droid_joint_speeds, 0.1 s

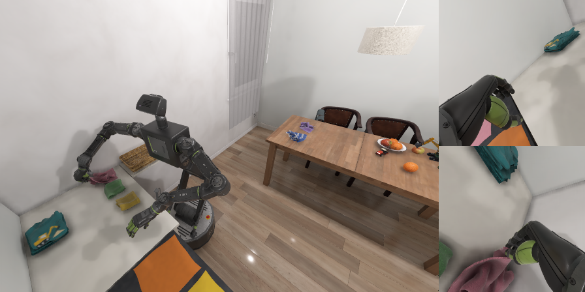R joints 56 83 -76 99 48 -63 41, 403 -555 862, -30 -30 -91, 92 -34 -19, 0, tips 16 40 125, 21 53 126, 3 49 126, -12 47 121, -28 49 109. L joints 73 67 -99 126 6 -34 77, 473 171 930, 37 -20 -91, -81 41 -42, 51, tips 15 -14 125, 21 -80 125, 4 -80 126, -13 -81 122, -28 -82 110. Torso joints 436. Base. Camera 636 794 1774, -69 -43 -58, -50 86 -4

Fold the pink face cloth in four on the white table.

[0.02, 0.07, 0.04, 0.00, 0.12, 0.17, -0.13, 1.00, 0.000, 0.000, 0.000, 0.000, 0.000, 0.000, 0.000, 0.000, 0.000, 0.000, 0.000, 0.000, 0.000, 0.000, 0.000, 0.01, -0.02, 0.01, -0.03, 0.06, 0.05, 0.03, 0.46, 0.000, 0.000, 0.000, 0.000, 0.000, 0.000, 0.000, 0.000, 0.000, 0.000, 0.000, 0.000, 0.000, 0.000, 0.000, 0.000, 0.000, 0.000, 0.00]
